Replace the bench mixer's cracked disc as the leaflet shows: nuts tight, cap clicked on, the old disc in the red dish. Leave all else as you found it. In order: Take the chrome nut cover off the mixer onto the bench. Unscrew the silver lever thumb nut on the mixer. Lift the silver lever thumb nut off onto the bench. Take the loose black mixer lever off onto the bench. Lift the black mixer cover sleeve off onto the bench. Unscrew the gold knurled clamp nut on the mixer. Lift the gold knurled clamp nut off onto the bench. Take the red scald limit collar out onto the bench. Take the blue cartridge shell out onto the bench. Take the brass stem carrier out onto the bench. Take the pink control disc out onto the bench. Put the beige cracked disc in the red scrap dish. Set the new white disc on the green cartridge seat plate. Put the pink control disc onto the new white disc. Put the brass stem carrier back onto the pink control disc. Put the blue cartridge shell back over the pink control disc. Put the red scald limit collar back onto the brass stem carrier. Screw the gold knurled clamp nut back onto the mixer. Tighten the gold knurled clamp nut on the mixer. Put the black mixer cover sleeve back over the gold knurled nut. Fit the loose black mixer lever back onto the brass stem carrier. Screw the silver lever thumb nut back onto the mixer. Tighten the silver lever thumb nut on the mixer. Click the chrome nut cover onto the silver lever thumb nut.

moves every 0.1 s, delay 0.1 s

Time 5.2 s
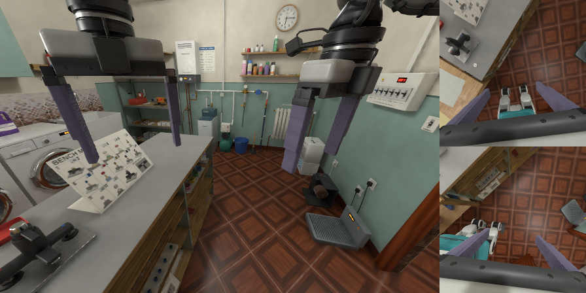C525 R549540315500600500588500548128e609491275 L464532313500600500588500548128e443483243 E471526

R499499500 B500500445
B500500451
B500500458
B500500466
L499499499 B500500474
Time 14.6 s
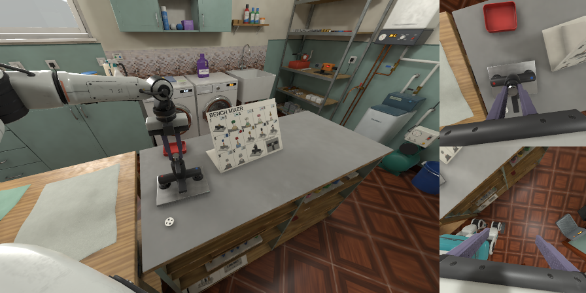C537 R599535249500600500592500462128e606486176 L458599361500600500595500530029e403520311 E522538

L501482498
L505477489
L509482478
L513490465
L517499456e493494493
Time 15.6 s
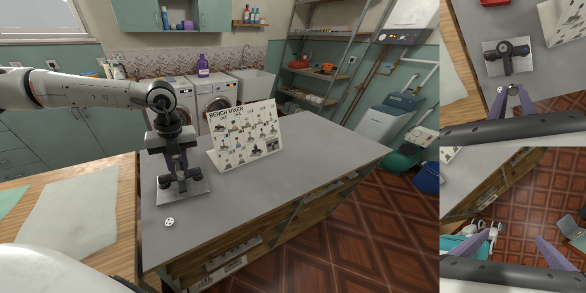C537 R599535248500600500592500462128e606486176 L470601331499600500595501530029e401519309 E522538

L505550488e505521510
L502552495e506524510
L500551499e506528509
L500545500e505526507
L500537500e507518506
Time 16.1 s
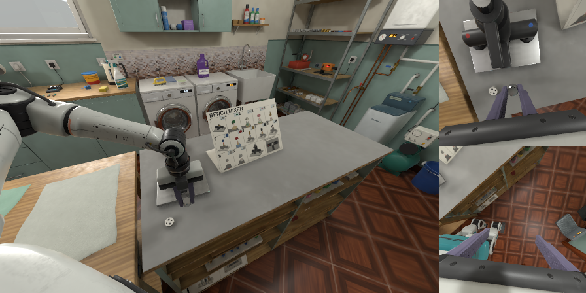C537 R599535248500600500592500462128e606486176 L472628326499600499595501530029e405532314 E522538

L500525500
L500514500501500500516
L500506500
hold
hold
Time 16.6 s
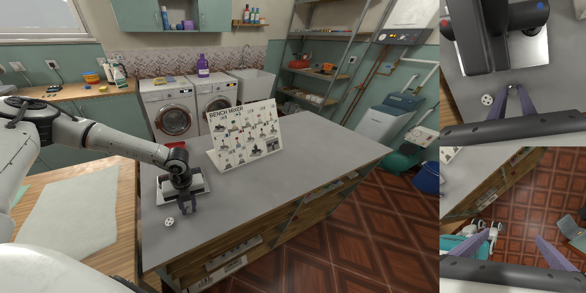C537 R599535249500600500592500462128e606486176 L472638326500600500595500530029e407535316 E522538

hold
hold
hold
hold
L500490501
L500479501
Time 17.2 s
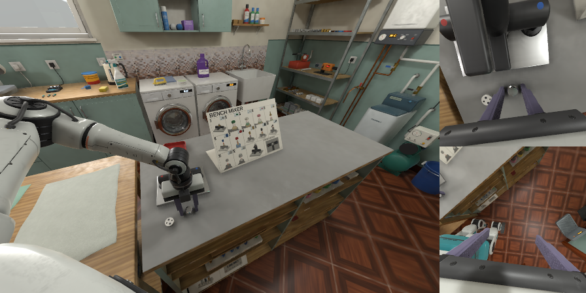C537 R599535248500600500592500462128e606486176 L472637326500600500595500530045e406535315 E522538

L500466500
L499457500500500500489
L499452503
L498451506499501500500e491481491
L495451512499503500500
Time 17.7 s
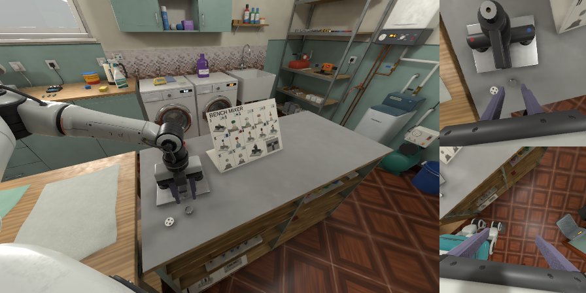C537 R599535248500600500592500462128e606486176 L472613327501600500596499529034e400527311 E522538

L492453520500503501500
L489458526500503501500
L487463532499504501500
L485469537499504500500
L485476541500504500500
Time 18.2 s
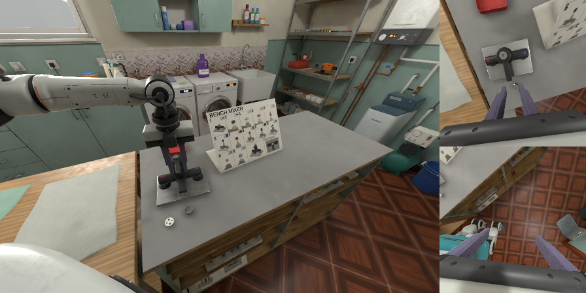C537 R599535248500600500592500462128e606486176 L465591343501600499597500523034e398521308 E522538

L484488542501504501500e507496504
L484501539501504501500e509498506
L488516529501504501500e507504506
L493528518501503500500e504508505
L497528509501503500500
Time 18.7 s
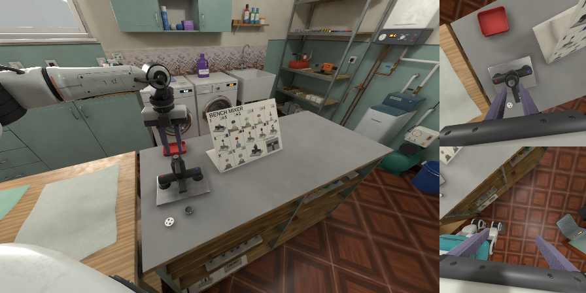C537 R599535248500600500592500462128e606486176 L459594360500600499599500516034e402522311 E522538

L499521503
L500511500
hold
L500500499500501500500
L500500500500501500466
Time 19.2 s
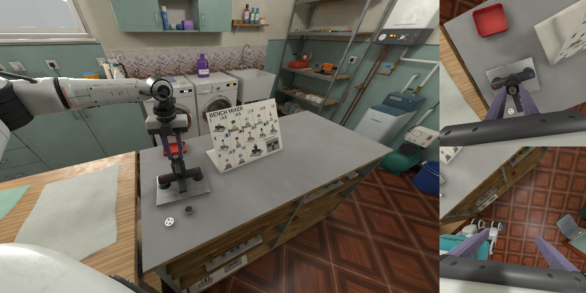C537 R599535249500600500592500462128e606486176 L458600361500600500599500513034e402524311 E522538

L500500500
hold
hold
hold
hold
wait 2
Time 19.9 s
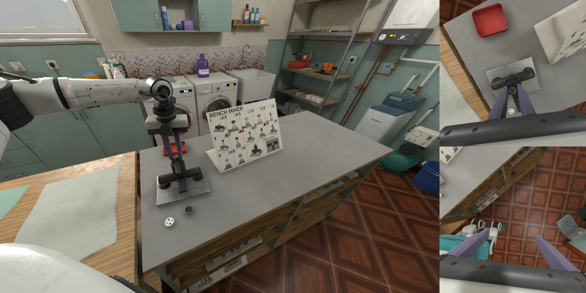C537 R599535249500600500592500462128e606486176 L458600361500600500599500513020e402524311 E522538

hold
hold
L500500500500477500500
L500500500500454500500
L500500500500446500500
L500500500500445500500e502495500
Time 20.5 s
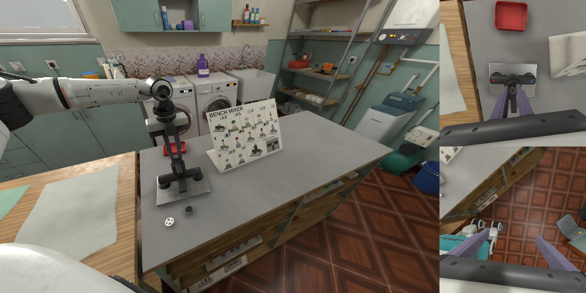C537 R599535248500600500592500462128e606486176 L458600361500600500578500563020e402524311 E522538

L500500500500445500500
L500500500500446500500
L500500500500446500500
L500500500500446500500e502494500
L501500500500446500500
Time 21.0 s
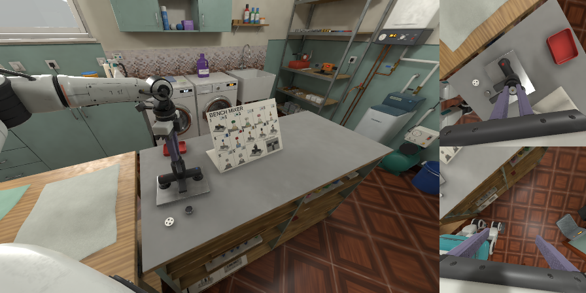C537 R599535249500600500592500462128e606486176 L458599361500600500485500599020e403522311 E522538

L501500500500445500500
L500500500500445500500
L500500500500446500500
L500500500500446500500e501495499
L501500500500446500500
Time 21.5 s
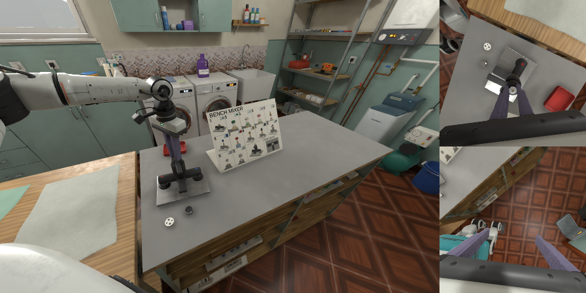C537 R599535249500600500592500462128e606486176 L458599361500600500407500538020e403520311 E522538

L501500500500446500500e499502500
L500500500500446500500
L500500500500445500500
L500500500500445500500
L500500500500446500500
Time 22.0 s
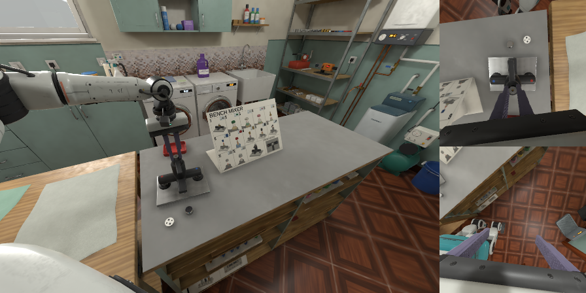C537 R599535249500600500592500462128e606486176 L458599361500600500421500439020e403520311 E522538

L500500500500446500500
L500500500500446500500e500503501
L500500500500446501500
L500500500500445500500
L500500500500449500511
